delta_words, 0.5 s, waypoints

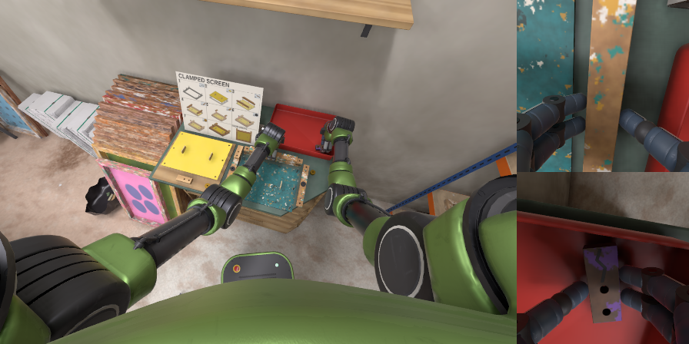R 338 834 596, 0 100 -2, -3 -2 -100, 27, tips 0 -21 144, 12 23 146, -12 23 147. L 73 812 536, 0 100 -2, 27 3 96, 27, tips 0 23 144, 12 -22 146, -12 -22 146. Base. Head -5 62. Camera 859, 0 88 47, 100 0 0

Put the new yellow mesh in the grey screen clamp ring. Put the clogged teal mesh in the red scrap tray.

R left 30 up 50 near 20 tipaway 2 ccw 8 open 9t500495501i500504500m500504500 L left 60 up 30 tipaway 3 ccw 16 tipright 1 open 9t500505501i500496500m500496500 B500500501
